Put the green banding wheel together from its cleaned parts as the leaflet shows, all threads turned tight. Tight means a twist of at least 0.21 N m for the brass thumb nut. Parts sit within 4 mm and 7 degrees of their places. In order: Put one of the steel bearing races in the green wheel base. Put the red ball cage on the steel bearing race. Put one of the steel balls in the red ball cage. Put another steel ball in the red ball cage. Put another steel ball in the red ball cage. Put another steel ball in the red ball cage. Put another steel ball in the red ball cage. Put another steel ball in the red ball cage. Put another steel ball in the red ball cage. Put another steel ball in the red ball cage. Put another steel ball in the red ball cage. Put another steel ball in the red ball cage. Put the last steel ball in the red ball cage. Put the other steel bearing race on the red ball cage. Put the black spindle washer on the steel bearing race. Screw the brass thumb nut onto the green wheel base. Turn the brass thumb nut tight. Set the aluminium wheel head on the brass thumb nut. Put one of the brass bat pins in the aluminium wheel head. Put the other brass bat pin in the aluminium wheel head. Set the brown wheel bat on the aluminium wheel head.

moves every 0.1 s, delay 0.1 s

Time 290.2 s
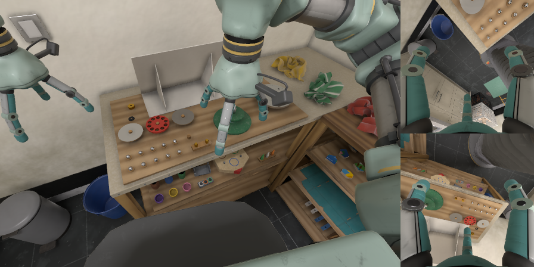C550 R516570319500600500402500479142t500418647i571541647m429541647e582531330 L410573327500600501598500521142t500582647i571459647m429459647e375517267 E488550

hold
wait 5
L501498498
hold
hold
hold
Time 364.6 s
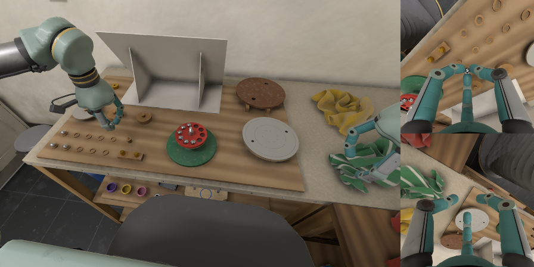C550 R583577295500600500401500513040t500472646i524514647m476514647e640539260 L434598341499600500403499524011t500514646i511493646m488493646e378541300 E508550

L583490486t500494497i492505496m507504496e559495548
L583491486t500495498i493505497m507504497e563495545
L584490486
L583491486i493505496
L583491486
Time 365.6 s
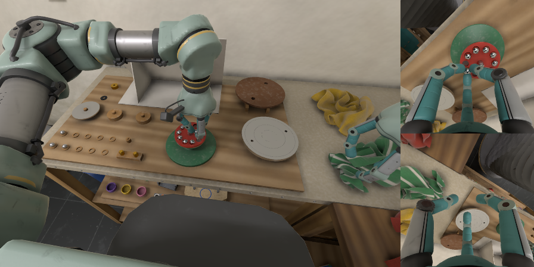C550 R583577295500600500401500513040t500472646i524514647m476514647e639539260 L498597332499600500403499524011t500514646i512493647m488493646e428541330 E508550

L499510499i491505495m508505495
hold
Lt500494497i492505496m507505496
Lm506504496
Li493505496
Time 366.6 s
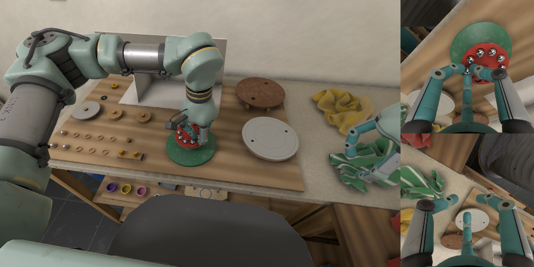C550 R583577295500600500401500513040t500472646i524514647m476514647e639539259 L499601331500600500403500524011t500514646i511493647m488493646e429543331 E508550

hold
hold
L499498499t500495498i494504497m506504497
L499497499t500498499i497502499m502502499
L499494499t500501500i501500500m499500500
L497490499t500502500i502499500m498499500
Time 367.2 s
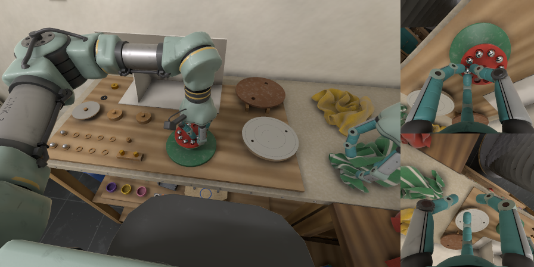C550 R583577295500600500401500513040t500472646i524514647m476514647e639539259 L498601331500600500403500524012t500514647i512493647m488493646e428543330 E508550

L490479499500503500500t500503500i503498500m497498500
L478471500500507500500t500503500i503498500m497498500
L456477501500516500500i503498500
L436490501500524500500t500502500
L421503501500529500500m499499500
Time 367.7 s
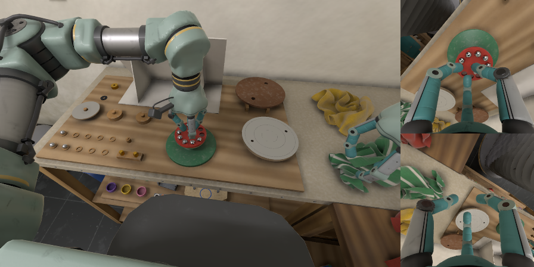C550 R583577295500600500401500513040t500472646i524514647m476514647e639539259 L486593332500600500408499538021t500519647i516490647m484491647e416537326 E508550

L417507501500530500500
L417508502500531500500
L418507502500531500500
L418507501500531501500
L418507501500531501500
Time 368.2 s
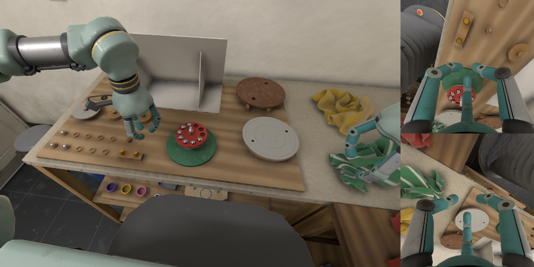C550 R583577295500600500401500513040t500472646i524514647m476514647e640539259 L455596333500600500430500572023t500519647i516490647m483491647e391537312 E508550

L418508501500531501500
L418508502500531500500
L418508502500531500500
L418507502500532501500
L418507502500532501500
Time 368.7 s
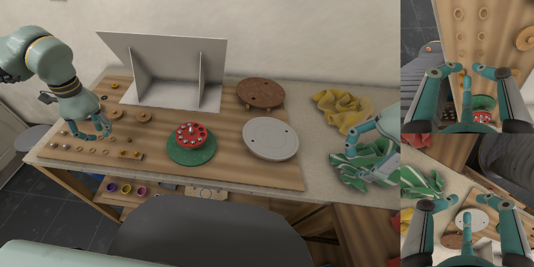C550 R583577295500600500401500513040t500472646i524514647m476514647e640539260 L417600334501600500473500596023t500519647i516490647m483491647e367542284 E508550

L420509501500531501500
L428518501500528501500
L440527501500524501500
L462531500500516501500
L482530500
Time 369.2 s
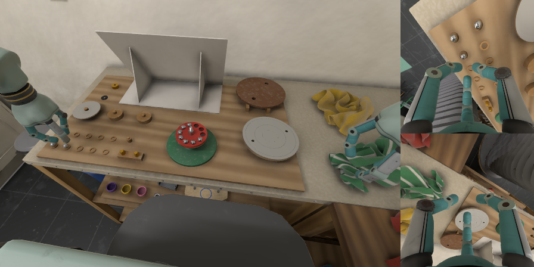C550 R583577296500600500401500513040t500472646i524514647m476514647e640539260 L388609334500600499510501599023t500519647i516490647m483491647e361548270 E508550

L496524499
L501518499
L501510499
L501504499
hold
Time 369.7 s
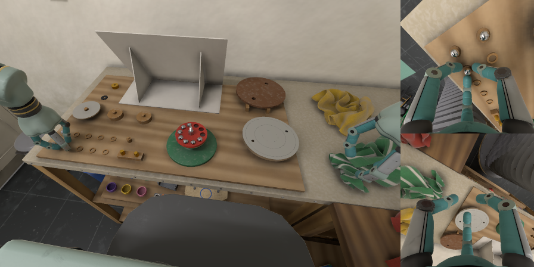C550 R583577296500600500401500513040t500472646i524514647m476514647e640539260 L387617334500600500513500599023t500519647i516490647m483491647e360549270 E508550

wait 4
L502498499
hold
L502498499
hold
hold
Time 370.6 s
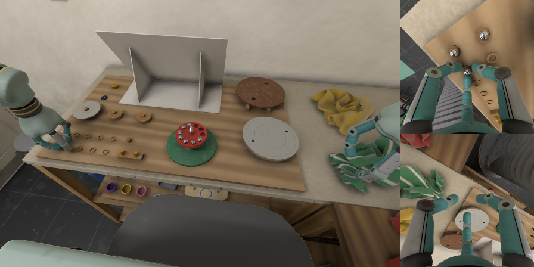C550 R583577296500600500401500513040t500472646i524514647m476514647e640539260 L387617334500600500513500599023t500519647i516490647m483491647e360549270 E508550

Lt500495500i495503500m504502500
hold
Lt500495500i495503500m504502500
Lt500495500i495503500m505503500
Lt500497500i499501499m501500500
Lt500497498i495503497m505503497
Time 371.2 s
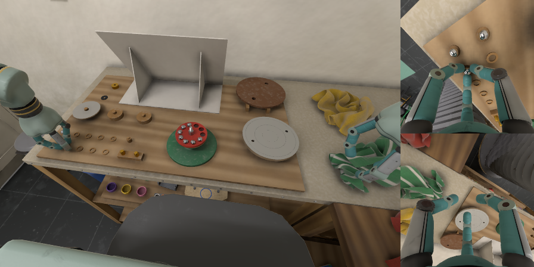C550 R583577296500600500401500513040t500472646i524514647m476514647e640539260 L387617334500600500513500599013t500514647i512493648m487492647e361549270 E508550

Lt500494496i490506494m509505494
Lt500492495i487508493m512507493
L501494499i488507493m511506494
L501484498
L509470499
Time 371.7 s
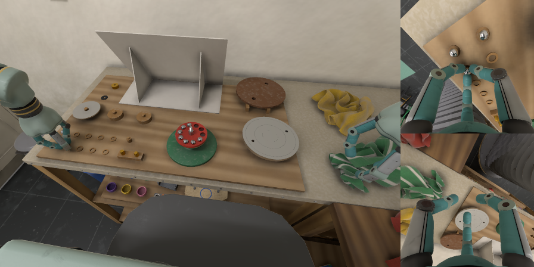C550 R583577296500600500401500513040t500472646i524514647m476514647e640539260 L387616334500600500513500599011t500513646i511494647m488493646e361549270 E508550

L524457499i489506494e505486510
L545455500e509481522
L565465500e515478534
L579479500e521480544
L586487500e527481551
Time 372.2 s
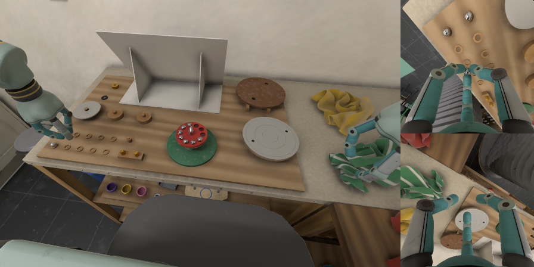C550 R583577296500600500401500513040t500472646i524514647m476514647e640539260 L403601335500600500512500599011t500513646i511494647m488493646e364542279 E508550

L587490500e534483556
L587490499e539484557
L586491499e548485559
L586491499
L586490500
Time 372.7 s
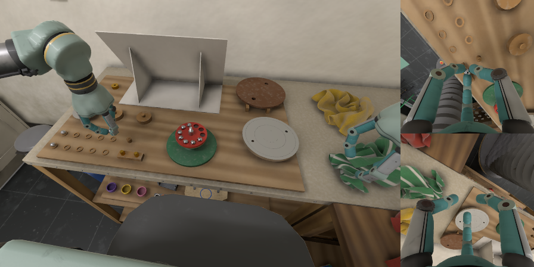C550 R583577295500600500401500513040t500472646i524514647m476514647e640539260 L436598335499600500513500599011t500513646i511494647m488493646e377537298 E508550

L586490500
L586490500
L586491500
L586491500
L585491499
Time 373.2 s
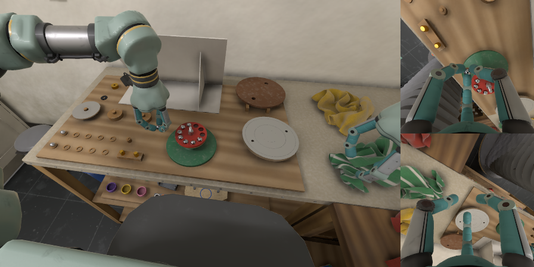C550 R583577295500600500401500513040t500472646i524514647m476514647e639539259 L476594336499600500513501599011t500513646i511494647m488493646e411532323 E508550

L574498499
L552513499
L527523499
L509525499
L500517500
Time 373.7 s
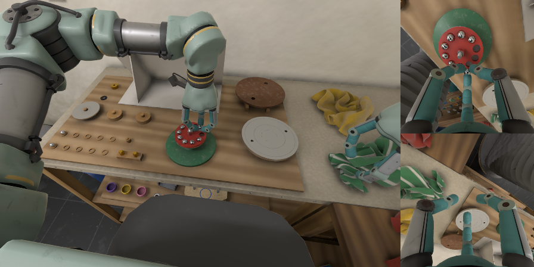C550 R583577295500600500401500513040t500472646i524514647m476514647e639539260 L500597336499600499512501599011t500513646i511494647m488493646e430535330 E508550

L498509499
hold
hold
hold
hold
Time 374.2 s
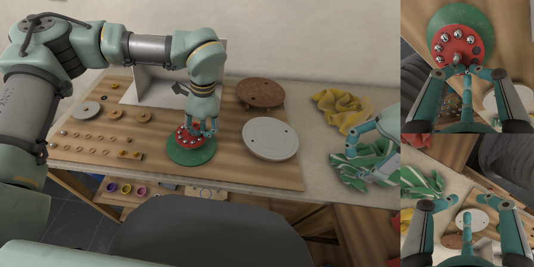C550 R583577295500600500401500513040t500472646i524514647m476514647e639539259 L501601336500600500512500599011t500513646i511494647m488493646e431537330 E508550

hold
hold
L498499499
L497499499
hold
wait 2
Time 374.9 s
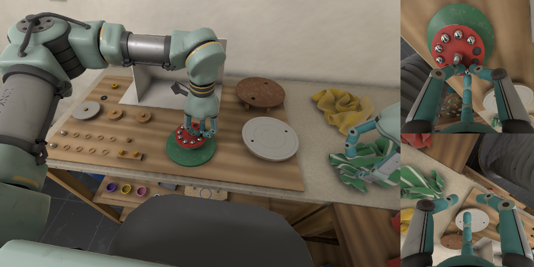C550 R583577295500600500401500513040t500472646i524514647m476514647e639539259 L500601337500600500513500599011t500513646i511494647m488493646e430537330 E508550

Lt500493497i490505495m509505495
L499497499t500497499i496502498m504502498
L499493499t500501500i501500500m499500500
L497487499t500502500i502499500m498499500
L485478501500498500500t500503500i502499500m498498500
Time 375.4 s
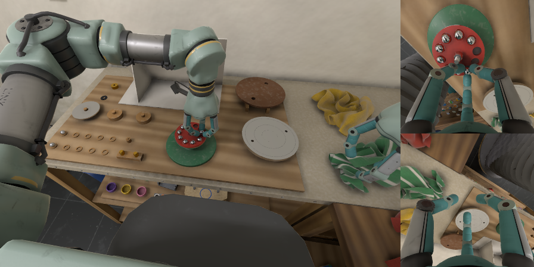C551 R583577295500600500401500513040t500472646i524514647m476514647e639539259 L500600336500600500513500599014t500515646i513493647m486492647e430536330 E508550

L468472503500495500500t500503500i503498500m497498500
L445479505500492500500i504498500m498499500
L427491507500489499500t500502500
L415503508500488500500
L411507509500487500500t500501500m499499500
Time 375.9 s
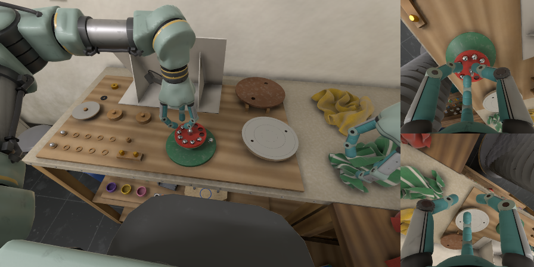C550 R583577295500600500401500513040t500472646i524514647m476514647e639539260 L478593339500600500501500600021t500518646i517491647m484491646e409533323 E508550

L412508509500487500500t500501500
L413507508500487500500
L413507508500487501500
L413507508500487501500
L413507509500487501500
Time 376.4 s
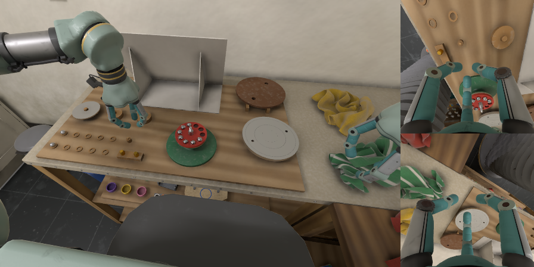C550 R583577295500600500401500513040t500472646i524514647m476514647e640539259 L445597342501600500484500599023t500519646i517490647m483490646e386536308 E508550

L413507509500487500500
L413507509501487501500
L413508508500487501500e474507463
L413507509501488501500
L414508509500488500500
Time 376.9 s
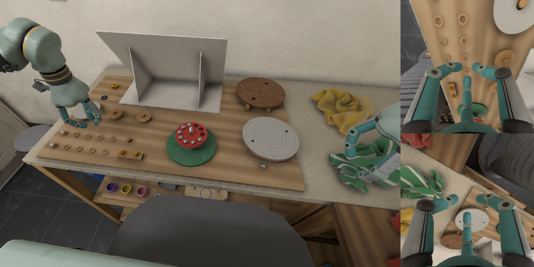C550 R583577295500600500401500513040t500472646i524514647m476514647e640539260 L404601347501600500464500593023t500519646i517490647m483490646e368541286 E508550

L420515508501488500500
L429523506500489501500
L452530504
L475531502
L494527500501499501500
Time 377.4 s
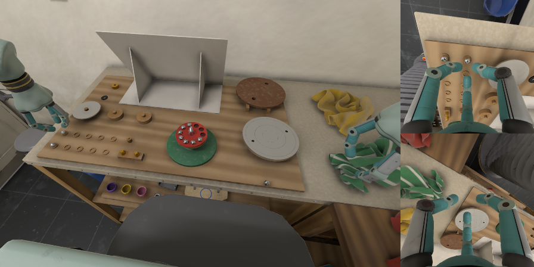C550 R583577295500600500401500513040t500472646i524514647m476514647e640539260 L378611349501600500452501588023t500519646i517490647m483490646e365546280 E508550

L501521499
L502511499
hold
hold
hold
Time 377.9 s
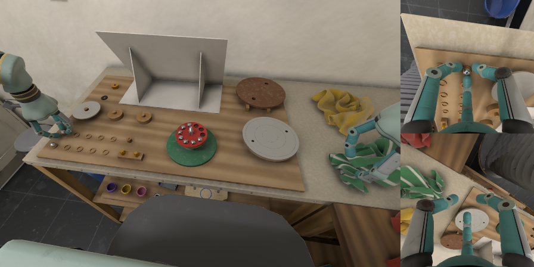C550 R583577295500600500401500513040t500472646i524514647m476514647e640539260 L377617349500600500451500587023t500519646i517490647m483490646e365548280 E508550

hold
hold
L502498499
hold
L502498499
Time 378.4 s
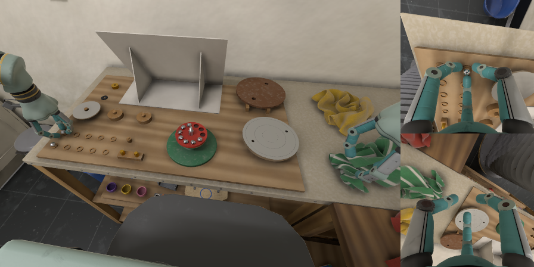C550 R583577295500600500401500513040t500472646i524514647m476514647e640539260 L378617349500600501451500587023t500519646i517490647m483490646e365548280 E508550

hold
hold
hold
hold
Lt500496500i496502500m503502500
Lt500495500i495503500m504502500
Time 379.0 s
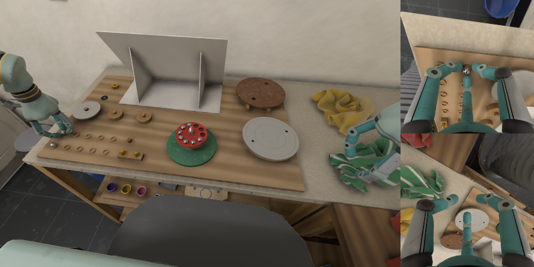C550 R583577295500600500401500513040t500472646i524514647m476514647e640539260 L378617350500600501451500587023t500519646i517491647m483490646e365548280 E508550

Lt500495500i495503500m504502500
Lt500495500i495503499m504502500
Lt500495500i499500499m504503500
Lt500499500i497501499m501501500
Lt500497498i493504497m505503497
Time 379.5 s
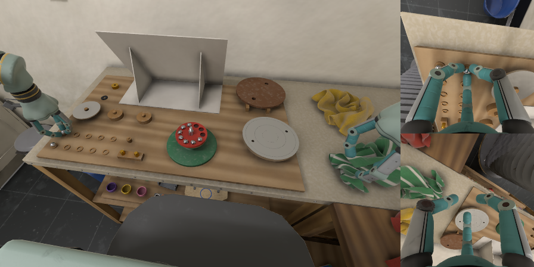C550 R583577295500600500401500513040t500472646i524514647m476514647e640539260 L378616350500600501451500587013t500513647i513492647m487492647e365548280 E508550

L501499498t500495496i490506495m508505495
L501497498
L501489499m507504496
L503478499m507503496
L516463498500502500500
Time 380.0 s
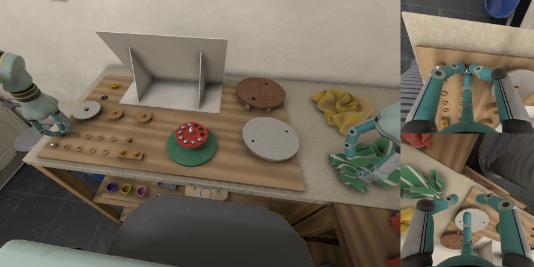C550 R583577295500600500401500513040t500472646i524514647m476514647e640539260 L378615349500600500451500587011t500513646i512494647m488493646e365548280 E508550

L533454495500505500500i492504496
L556460493500508500500
L571473491500510500500e511486519
L581486490499512500500e516487527
L584490489499512500500i492505496e520487532
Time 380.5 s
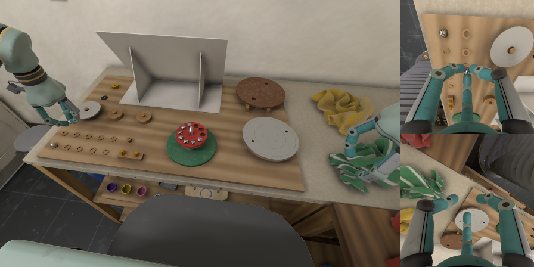C550 R583577295500600500401500513040t500472646i524514647m476514647e640539260 L397601348500600501460499591011t500513646i512494647m488493646e366543282 E508550

L584491489499513500500t500494497i491505495m509504496e525488537
L584491489500512499500t500493497i490506494m510504495e530488540
L584491489500512499500t500492497i489507494m511505495e535489543
L584491489500512499500
L583491490500513499500t500493497i490505495m509504496
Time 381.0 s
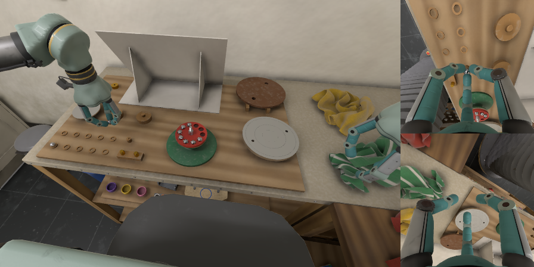C550 R583577295500600500401500513040t500472646i524514647m476514647e640539260 L432597344500600500477500597011t500513646i512494647m488493646e376537297 E508550

L583492490500513500500t500495498i492504496m507503497
L583492490500512500500
L583491489500512500500m507504496
L583491489500512499500
L583491489499512499500
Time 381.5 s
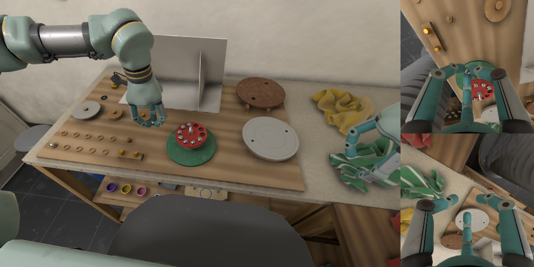C550 R583577295500600500401500513040t500472646i524514647m476514647e639539259 L468594340499600500495500600011t500513646i512494647m488493646e398533317 E508550

L582493489499512499500
L578496490500512499500
L557508492500509499500
L534520495
L512525498
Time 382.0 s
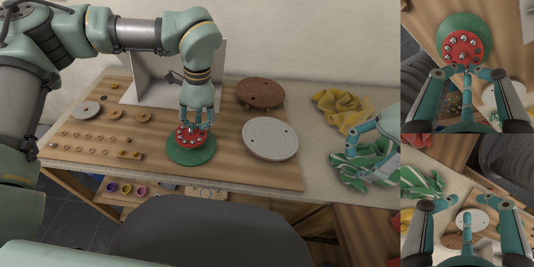C550 R583577295500600500401500513040t500472646i524514647m476514647e639539259 L500595337499600499512501599011t500513646i512494647m488493646e430533330 E508550

L502521499
L498511499
hold
L499500499
hold
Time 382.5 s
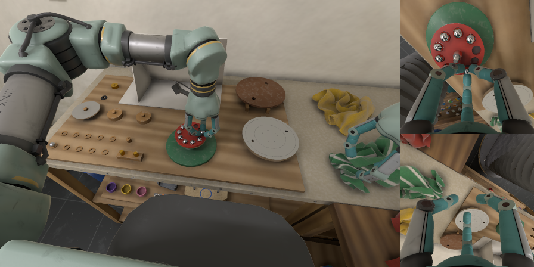C550 R583577295500600500401500513040t500472646i524514647m476514647e639539259 L501601336500600499512501599011t500513646i512494647m488493646e431537330 E508550

hold
hold
hold
L498499499
L497499499
hold
